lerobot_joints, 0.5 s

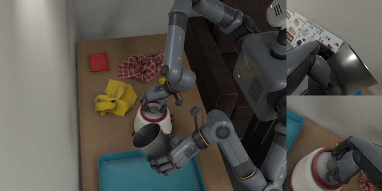R joints 119 49 -107 107 -99 73 -73, 518 -39 161, 0 0 -100, 91 -42 0, 45, tips 17 16 124, 26 78 125, 6 76 125, -13 41 60. L joints 25 39 -5 133 19 -94 101, 589 245 310, 61 -49 -62, -62 -78 1, 90, tips 16 24 117, 27 -83 125, 6 -82 126, -16 -83 122. Torso joints 590. Camera 769 745 1241, -16 -62 -77, -97 24 1
{"right_j1.pos": 119.2, "right_j2.pos": 48.9, "right_j3.pos": -107.4, "right_j4.pos": 106.5, "right_j5.pos": -99.3, "right_j6.pos": 72.5, "right_j7.pos": -73.1, "right_grip.pos": 47, "right_thumb_x.pos": 17.0, "right_thumb_y.pos": 15.7, "right_thumb_z.pos": 123.8, "right_index_x.pos": 26.4, "right_index_y.pos": 78.0, "right_index_z.pos": 124.7, "right_middle_x.pos": 5.6, "right_middle_y.pos": 76.2, "right_middle_z.pos": 124.6, "right_ring_x.pos": -13.3, "right_ring_y.pos": 41.2, "right_ring_z.pos": 59.6, "left_j1.pos": 25.5, "left_j2.pos": 38.9, "left_j3.pos": -4.9, "left_j4.pos": 132.9, "left_j5.pos": 18.7, "left_j6.pos": -94.1, "left_j7.pos": 100.8, "left_grip.pos": 94, "left_thumb_x.pos": 15.9, "left_thumb_y.pos": 24.2, "left_thumb_z.pos": 117.0, "left_index_x.pos": 26.8, "left_index_y.pos": -82.8, "left_index_z.pos": 125.2, "left_middle_x.pos": 5.6, "left_middle_y.pos": -82.0, "left_middle_z.pos": 126.0, "left_ring_x.pos": -15.8, "left_ring_y.pos": -83.2, "left_ring_z.pos": 121.5, "t1.pos": 590.2}

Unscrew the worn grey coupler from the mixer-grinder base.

{"right_j1.pos": 115.0, "right_j2.pos": 31.6, "right_j3.pos": -108.3, "right_j4.pos": 80.0, "right_j5.pos": -75.9, "right_j6.pos": 99.4, "right_j7.pos": -32.8, "right_grip.pos": 50, "right_thumb_x.pos": 17.1, "right_thumb_y.pos": 14.6, "right_thumb_z.pos": 123.7, "right_index_x.pos": 26.0, "right_index_y.pos": 78.5, "right_index_z.pos": 124.7, "right_middle_x.pos": 5.6, "right_middle_y.pos": 78.4, "right_middle_z.pos": 124.5, "right_ring_x.pos": -13.2, "right_ring_y.pos": 40.1, "right_ring_z.pos": 66.1, "left_j1.pos": 25.6, "left_j2.pos": 38.8, "left_j3.pos": -4.8, "left_j4.pos": 133.1, "left_j5.pos": 18.9, "left_j6.pos": -94.3, "left_j7.pos": 100.8, "left_grip.pos": 79, "left_thumb_x.pos": 15.8, "left_thumb_y.pos": 0.8, "left_thumb_z.pos": 124.7, "left_index_x.pos": 24.8, "left_index_y.pos": -56.7, "left_index_z.pos": 120.2, "left_middle_x.pos": 5.6, "left_middle_y.pos": -65.8, "left_middle_z.pos": 122.0, "left_ring_x.pos": -16.8, "left_ring_y.pos": -77.2, "left_ring_z.pos": 120.9, "t1.pos": 589.9}
